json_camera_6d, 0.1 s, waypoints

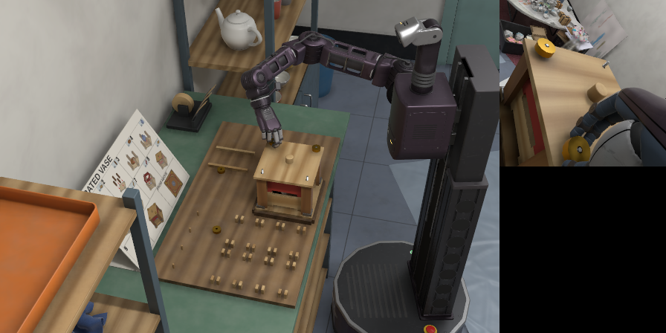R 74 -81 2002, 4 74 67, 44 59 -68, 20, tips 13 24 104, 20 56 105, 5 56 105, -8 34 54, -18 32 49. Base. Camera 1468, -4 -74 -67
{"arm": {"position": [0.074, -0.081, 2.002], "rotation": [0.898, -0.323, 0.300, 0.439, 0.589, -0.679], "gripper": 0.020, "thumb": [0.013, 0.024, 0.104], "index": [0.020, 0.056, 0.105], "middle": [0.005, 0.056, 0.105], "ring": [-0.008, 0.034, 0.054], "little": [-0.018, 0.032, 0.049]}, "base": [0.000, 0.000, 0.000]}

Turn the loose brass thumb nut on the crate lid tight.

{"arm": {"position": [0.074, -0.080, 2.003], "rotation": [0.944, -0.249, 0.214, 0.326, 0.623, -0.711], "gripper": 0.005, "thumb": [0.013, 0.032, 0.102], "index": [0.019, 0.050, 0.103], "middle": [0.005, 0.051, 0.104], "ring": [-0.008, 0.034, 0.052], "little": [-0.017, 0.032, 0.047]}, "base": [0.000, 0.000, 0.000]}
